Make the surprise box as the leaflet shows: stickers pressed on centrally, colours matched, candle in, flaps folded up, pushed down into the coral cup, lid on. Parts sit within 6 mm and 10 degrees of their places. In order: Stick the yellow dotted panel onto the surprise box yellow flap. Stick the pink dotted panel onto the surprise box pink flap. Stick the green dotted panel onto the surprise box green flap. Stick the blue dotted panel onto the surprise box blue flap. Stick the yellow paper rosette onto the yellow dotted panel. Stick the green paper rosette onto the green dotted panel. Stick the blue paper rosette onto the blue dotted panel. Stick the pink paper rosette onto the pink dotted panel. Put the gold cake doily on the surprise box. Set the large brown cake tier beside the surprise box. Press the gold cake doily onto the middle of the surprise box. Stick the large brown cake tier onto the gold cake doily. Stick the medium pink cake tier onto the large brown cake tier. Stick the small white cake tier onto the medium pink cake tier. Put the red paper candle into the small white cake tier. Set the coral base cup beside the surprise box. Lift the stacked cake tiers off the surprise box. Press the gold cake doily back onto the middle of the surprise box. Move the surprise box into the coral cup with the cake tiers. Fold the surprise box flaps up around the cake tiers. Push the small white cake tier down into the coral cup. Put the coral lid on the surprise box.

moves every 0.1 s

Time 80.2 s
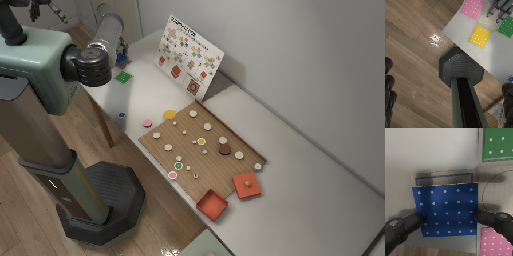C555 R399807587500600500444500417058t500461635i523594636m500537635r477591638e419703521 L339716552500600500597500477126t500576645i523426647m500426647r477426647e270638529

R500502500501500500500
hold
hold
hold
hold
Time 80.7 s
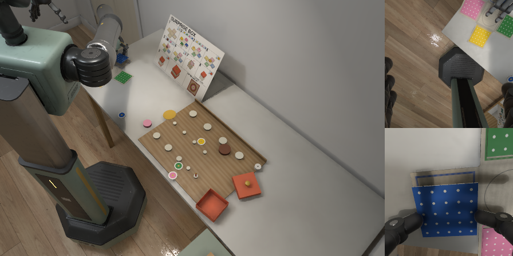C555 R399807587500600500444500417058t500461635i523594636m500537635r477591638e417704521 L339716552500600500597500477126t500576645i523426647m500426647r477426647e270638529

R502498496
R502498495
hold
hold
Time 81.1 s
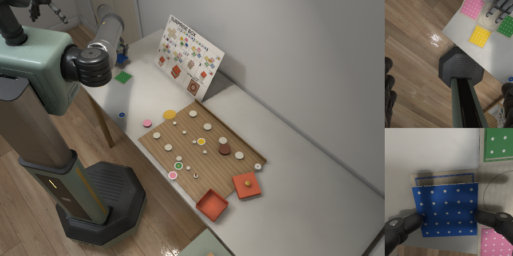C555 R399807586500600500444500417058t500461635i523594636m500537635r477591638e419703521 L339716552500600500597500477126t500576645i523426647m500426647r477426647e270638529

hold
R501506498500499500500
R502513498e485512497
R502515497e484514496
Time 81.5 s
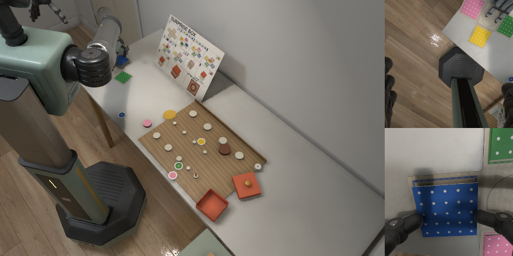C555 R399811587500600500445500417058t500461635i523594636m500537635r477591638e416706521 L339716552500600500597500477126t500576645i523426647m500426647r477426647e270639528

R502512498e483514495
R501510497e483513495
R501507497e486511495
R500508496e489511495
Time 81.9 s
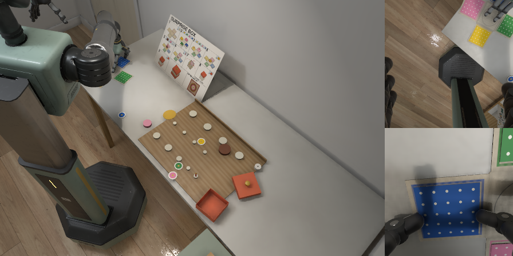C555 R400814587501600501445501417058t500462633i523594636m500539635r477591637e410710519 L339716552500600500597500477126t500576645i523426647m500426647r477426647e270638529

R500510495e492510496
R500510495
hold
hold
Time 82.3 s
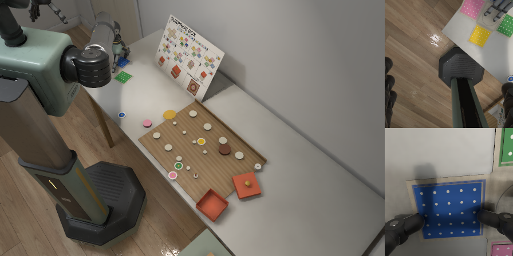C555 R400814588501600501445501417059t500463633i523595636m500540634r477592637e408711518 L339716552500600500597500477126t500576645i523426647m500426647r477426647e270639529

hold
R500505495t500501502m500494500r500499501
R501500497500500500500t500500501m500498500r500500501
R501498497i500501500m500500501r500500499
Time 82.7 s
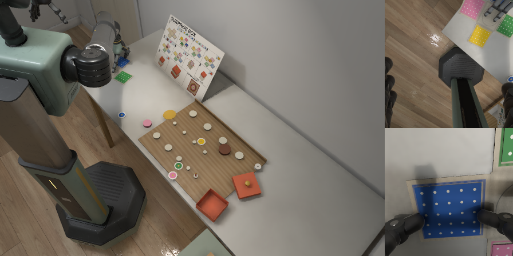C555 R400814588501600501445501417059t500463633i523595636m500540635r477593637e409711519 L339716552500600500597500477126t500576645i523426647m500426647r477426647e270639529

R501496497m500501501
R501489496t500499501m500502502r500499500
R501479495t500499502i500501500m500502503r500501500
R502466496t500498503i500504497m500501504r500504498
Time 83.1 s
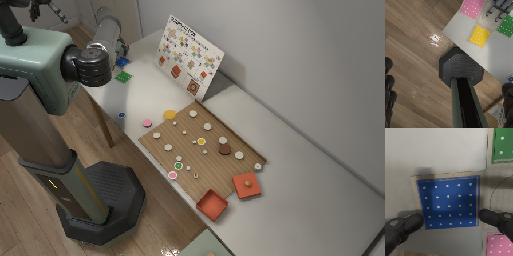C555 R400808588501600501445501417062t500462634i523596635m500542637r477593636e415706521 L339716552500600500597500477126t500576645i523426647m500426647r477426647e270639528

R502458497499500501500t500498503i500505496m500499503r500506496
R501461497i500505496m500498502r500508494
R500470497t500500502m500497501
R501483497t500500501i500504496r500505496
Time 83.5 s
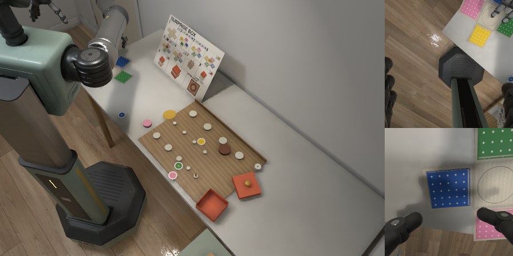C555 R400794588500600500445500417062t500460638i523601631m500540640r477600631e425695523 L339716552500600500597500477126t500576645i523426647m500426647r477426647e270639528

Rt500499501
hold
hold
hold
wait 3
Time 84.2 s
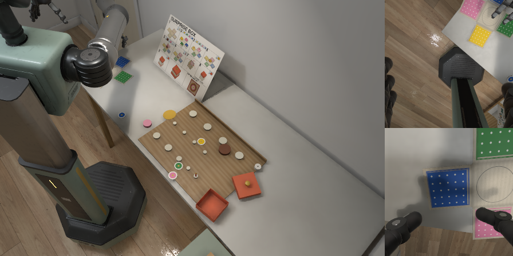C555 R400793587500600500445500417062t500459638i523602629m500539640r477602630e425694523 L339716552500600500597500477126t500576645i523426647m500426647r477426647e270639528

B499503497
B495513488
R500499498 B489527475
B483539464
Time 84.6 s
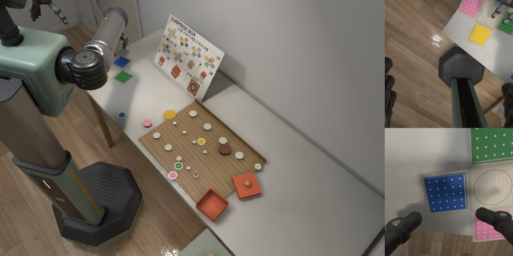C555 R401794584499600500440500420062t500459638i523602629m500539640r477602630e422694519 L339716552500600500596500471126t500576645i523426647m500426647r477426647e267639531

B480548457
R496498497 B479553453
B479553452
B480548456
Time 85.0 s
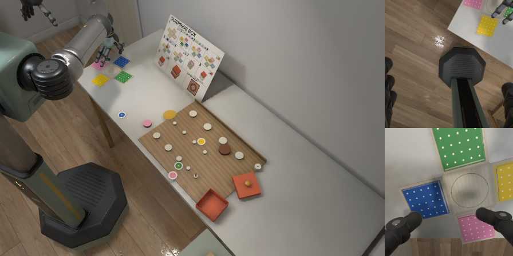C555 R396793573500600500430500429062t500459638i523602629m500539640r477602630e410694506 L329716550501600500591499458126t500576645i523426647m500426647r477426647e258639539

B484539464
B489527474
B494514487
hold
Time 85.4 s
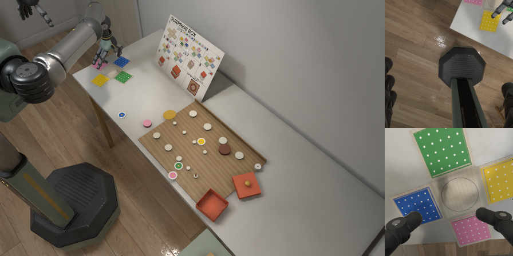C555 R394793569500600500425500434062t500459638i523602629m500539640r477602630e402694500 L326716550501600500588499453126t500576645i523426647m500426647r477426647e254638545

hold
hold
hold
hold
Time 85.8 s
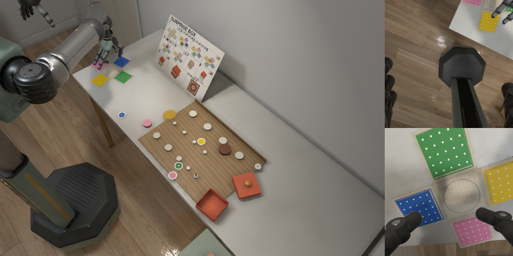C555 R395794569500600500425500434062t500459638i523602629m500539640r477602630e402694500 L327716550500600500588500453126t500576645i523426647m500426647r477426647e254639545

R510498487t500503497m500497497 L498499498
R524499474t500505493m500495493
R537499463m500495493
R542499456t500503495m500496493
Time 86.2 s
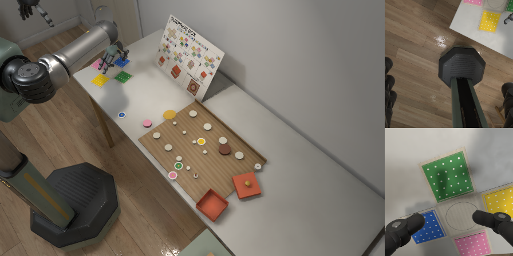C555 R406793557500600500425500434052t500464633i523602629m500534634r477602630e418692493 L327716550500600500588500453126t500576645i523426647m500426647r477426647e253638545

R544499453500500500500m500496496
R543499452t500501498
R542499453t500501498e541494459
R544499452500500500500t500502499e537492459
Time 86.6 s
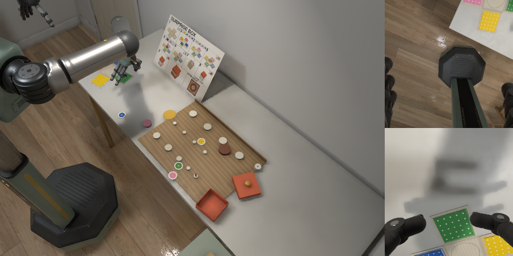C555 R422794539500600500425500434047t500466629i523602629m500531631r477602630e441690475 L327716550500600500588500453126t500576645i523426647m500426647r477426647e253639545

R544499452t500501503i500499501m500495499r500499501
R545500451t500500501i500501500m500499500r500501499
R544500452t500501501m500498500
R544500452t500502498m500502500r500501499
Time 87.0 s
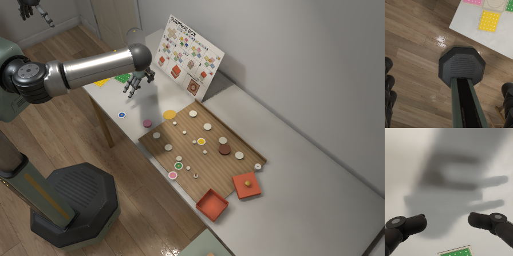C555 R444794515500600501425500434044t500466630i523603629m500528630r477603629e454688453 L327716550500600500588500453126t500576645i523426647m500426647r477426647e253638545

R543500453
R544499452t500501499m500502500
R543499453
R543499452e507494459
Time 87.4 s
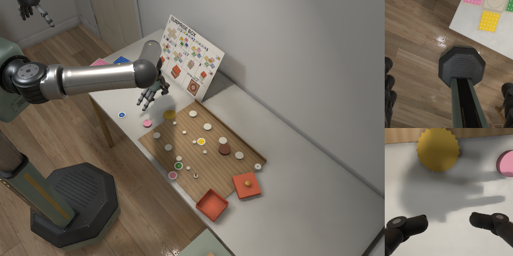C555 R464794494500600500425500434045t500468629i523603629m500530630r477603629e461687432 L327716550500600500588500453126t500576645i523426647m500426647r477426647e253638545

R543499452
R542499453
R543500452
R543499452
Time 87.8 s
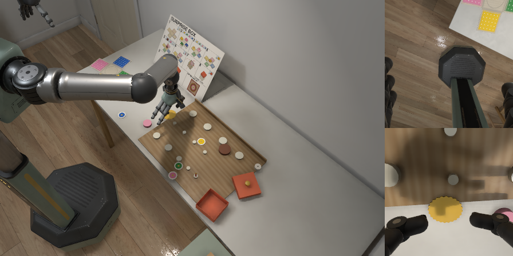C555 R483794474500600500425500434045t500468629i523603629m500530630r477603629e462686414 L327716550500600500588500453126t500576645i523426647m500426647r477426647e253639545

R543499452
R542500453
R540505455
R538511457
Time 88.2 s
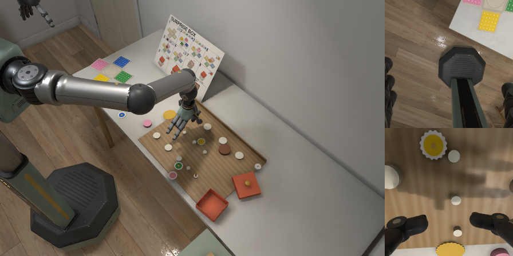C555 R502796453500600500425500434045t500468629i523603629m500530630r477603629e461687404 L327716550500600500588500453126t500576645i523426647m500426647r477426647e253639545

R531518465
R522524475500500499500
R514523485
R507518491
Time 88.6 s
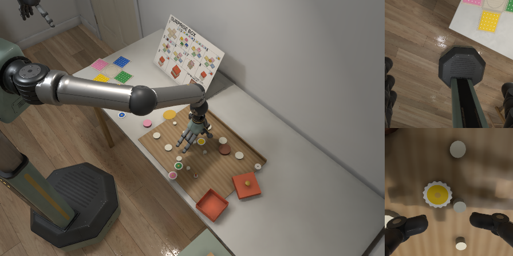C555 R511806443500600500425500434045t500468629i523603629m500530630r477603629e461691406 L327716550500600500588500453126t500576645i523426647m500426647r477426647e253639545

R502509495
hold
hold
hold
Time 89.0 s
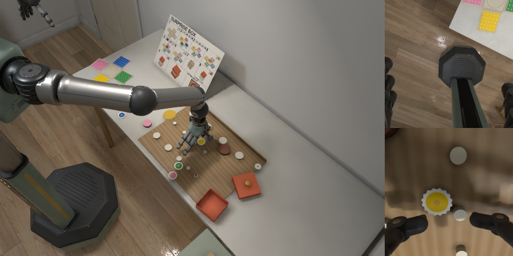C555 R511807442500600500425500434045t500468629i523603629m500530630r477603629e461692407 L327716550500600500588500453126t500576645i523426647m500426647r477426647e253639545

hold
hold
R498499501
R497498502
hold
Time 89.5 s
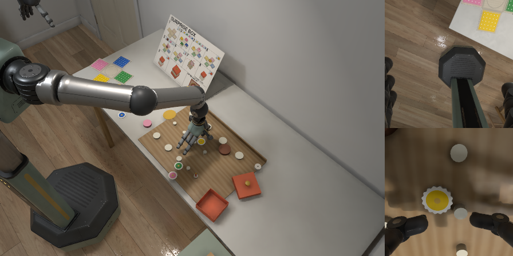C555 R511807443500600500425500434045t500468629i523603629m500530630r477603629e461692407 L327716550500600500588500453126t500576645i523426647m500426647r477426647e253639545

R498498500
hold
hold
R507499500501500500500
R514499500
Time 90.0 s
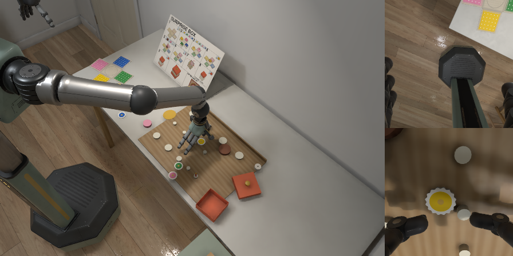C555 R513807443500600501425501434045t500468629i523603629m500530630r477603629e461692408 L327716550500600500588500453126t500576645i523426647m500426647r477426647e253639545

R510499499
R503499500500501500500
R499498499
hold
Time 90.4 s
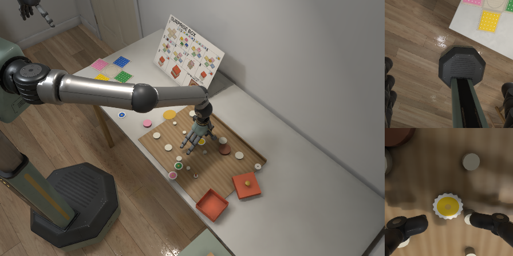C555 R515807443500600500425500434045t500468629i523603629m500530630r477603629e461693410 L327716550500600500588500453126t500576645i523426647m500426647r477426647e253639545

R499499499
R499504499
R499509499
R499510499499499500500 L499500500
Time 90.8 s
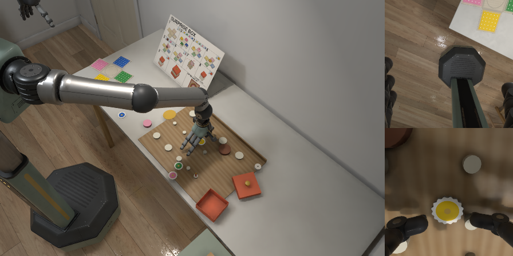C555 R516810443500600501425500434045t500468629i523603629m500530630r477603629e461694411 L327716550500600500588500453126t500576645i523426647m500426647r477426647e253639545

R498509499
R498507499
R498506500
R499504500
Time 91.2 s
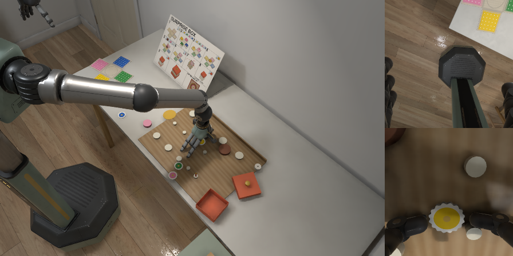C555 R515814443500600500425500433045t500468629i523603629m500530630r477603629e461697414 L327716550500600500588500453126t500576645i523426647m500426647r477426647e254639545

R499504499
hold
Rm500500501
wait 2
R499499499t500505501m500497501
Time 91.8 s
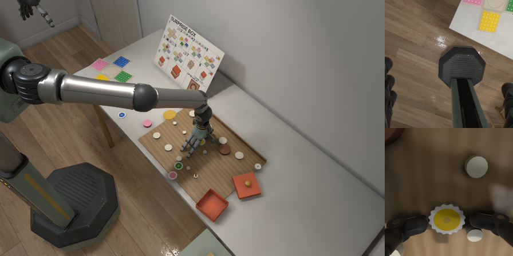C555 R516814443500600500425500434045t500468628i523603629m500530630r477603629e461697414 L327716550500600500588500453126t500576645i523426647m500426647r477426647e254639545

R498496499t500506501m500494501
Rm500496500
R499497499t500505500m500495500
Rm500495500
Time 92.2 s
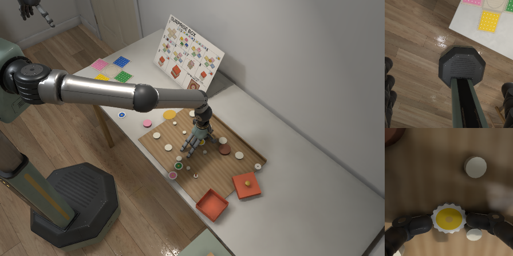C555 R516814443500600500425500434035t500473629i523603629m500526630r477603629e461697414 L327716550500600500588500453126t500576645i523426647m500426647r477426647e254639545

hold
Rt500499499i500499501m500498499r500499501
Rt500501498i500495504m500495498r500495505
Ri500494505r500494505
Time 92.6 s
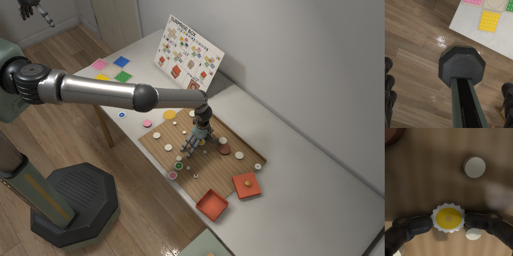C555 R515814442500600500425500434034t500473629i523602630m500525631r477602630e461697414 L327716550500600500588500453126t500576645i523426647m500426647r477426647e254639545

Rt500504498i500494505m500494498r500494505
Ri500494505r500494505
Ri500494505r500494505
R498496499t500504499i500494505r500494505
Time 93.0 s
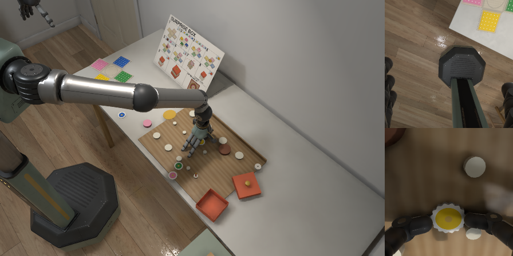C555 R515813442500600499425499433034t500473629i523596635m500524630r477595635e461697414 L327716550500600500588500453126t500576645i523426647m500426647r477426647e254639545

R499485499i500494505m500495498
R497471501t500503499i500497502r500498502
R488459507500498499500
R477455515500494500500m500496499r500501499
